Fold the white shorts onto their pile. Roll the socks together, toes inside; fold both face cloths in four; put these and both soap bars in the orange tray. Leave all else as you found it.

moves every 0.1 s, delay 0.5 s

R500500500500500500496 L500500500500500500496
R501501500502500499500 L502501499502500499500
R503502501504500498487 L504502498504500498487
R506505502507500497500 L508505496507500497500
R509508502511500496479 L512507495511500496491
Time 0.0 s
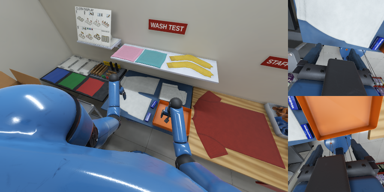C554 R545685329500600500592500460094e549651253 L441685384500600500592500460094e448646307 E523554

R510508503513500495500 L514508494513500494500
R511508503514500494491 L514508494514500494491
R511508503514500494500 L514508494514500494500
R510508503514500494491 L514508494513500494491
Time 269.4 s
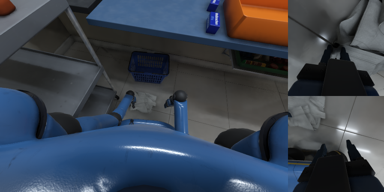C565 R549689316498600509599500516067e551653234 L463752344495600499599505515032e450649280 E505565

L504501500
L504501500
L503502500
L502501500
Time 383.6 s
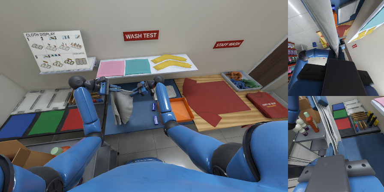C552 R471643365413548487485500599016e538642299 L457621359573560533501451587009e428643285 E494552

R493505499500500501500
R496502499500500503500
R498500499499499506500
R499499500498497510500
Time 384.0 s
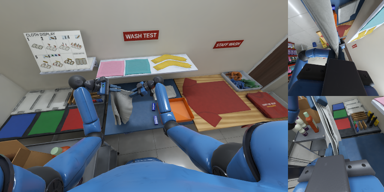C552 R469644365413548487485500599020e537642299 L457621359573560533501451587009e428643285 E494552

R500499500497497511500
R500498500497497511500
R499498499497496511500
R499498499498496511503
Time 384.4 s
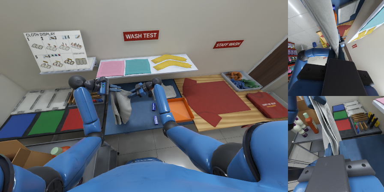C552 R467646365412546487485500599023e537642298 L457621359573560533501451587009e428643285 E494552

R500497499498497511500
R501497500497497511500
R501497500497497511500
R501497500498497510500
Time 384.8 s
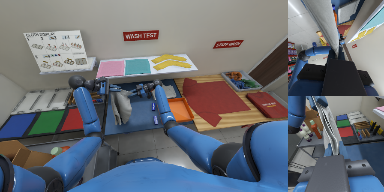C552 R466646365406530480480501598023e537642299 L457621359573560533501451587009e428643285 E494552

R501497500498497510500
R500497499498497509500
R500498499498498507500
R500498500498498505500
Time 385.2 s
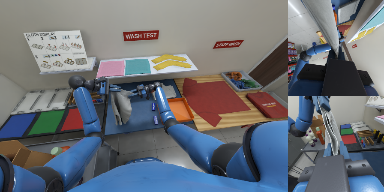C552 R466645365404512475475501597026e538640301 L457621359573560533501451587009e428643286 E494552

R501499500499499503500
hold
hold
R500499499
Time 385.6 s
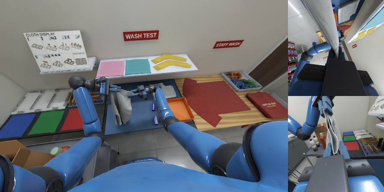C552 R466644365405497470470500595026e538638304 L457621359573560533501451587009e428643285 E494552

hold
hold
hold
hold
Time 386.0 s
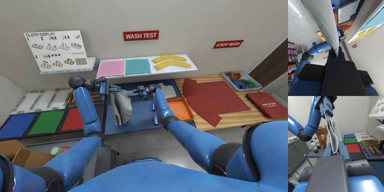C552 R466643365405493469469500595026e537637305 L457621359573560533501451587009e428643285 E494552

R500499499501500498500
R500498499502501496497
R500496499502501494496
R500496499502501492508
R500496500503501490500
R499497499503501490506
R499498499503501490500
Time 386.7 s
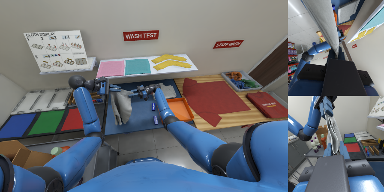C552 R466643365405496469469500595026e538638305 L457621359573560533501451587009e428643285 E494552

R499499499503502489500
R499499499503502489500
R500500498503501490506
R500500498503501490509
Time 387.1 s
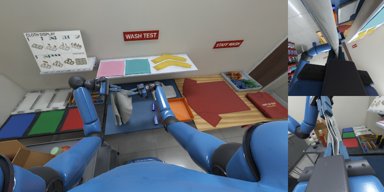C552 R466642365405510471471500596024e538639303 L457621359573560533501451587009e428643286 E494552

R499501499503501490500
R499502498503501490500
R499501498503502490497
R499502498503502489500
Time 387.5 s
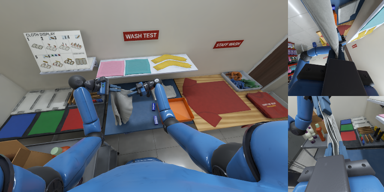C552 R466642364407526474474500596020e537639302 L457621359573560533501451587009e428643285 E494552

R499502498503501490494
R497503497502500494500
R497505497500500497500
R498507498
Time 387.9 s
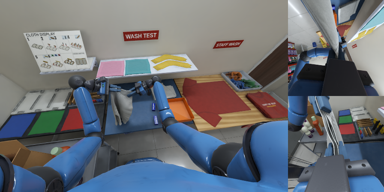C552 R466642364412542478475500597021e536639302 L457621359573560533501451587009e428643285 E494552

R499507499
R501507499
R502506500
R504506501 L500499499
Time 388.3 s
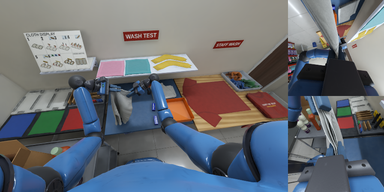C552 R465644363417553480477500597015e534639302 L457621359573560533501451587009e428643286 E494552

R506506502
R507506502
R508505502
R507503502
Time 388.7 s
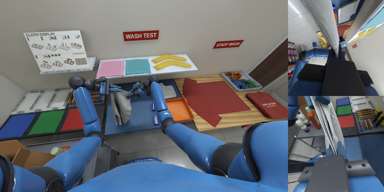C552 R464647363418553480477500597015e534640301 L457621359573560533501451587009e428643285 E494552

R505502502
hold
R501500500
hold
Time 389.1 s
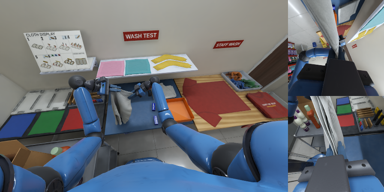C552 R467650364418553480477500597015e535640301 L457621359573560533501451587009e428643285 E494552

hold
hold
hold
hold
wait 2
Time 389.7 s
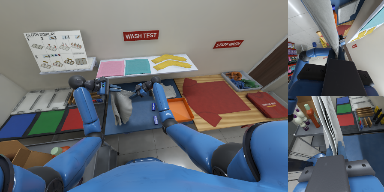C552 R469651365418553480477500597015e536640301 L457621359573560533501451587009e428643285 E494552

hold
hold
hold
hold
R500499500500500502500
